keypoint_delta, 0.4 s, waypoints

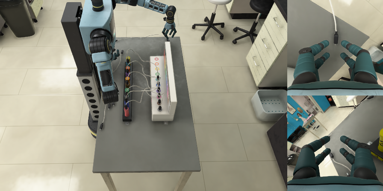R -218 1171 1238, 28 32 91, 73 54 -42, 23, tips 19 -20 131, 19 20 131, -19 20 131, -19 -20 131. L 207 1241 1484, 2 100 -4, 89 0 46, 28, tips 19 22 131, 19 -22 131, -19 -22 131, -19 22 131. Base. Camera 1306, 0 82 58, 100 0 0

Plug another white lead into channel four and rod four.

R500500500496498502503502498t500500500i500501500m500501500r500500500 L490551527501500499499501502t500500500i500499500m500500500r500500500 B500500500
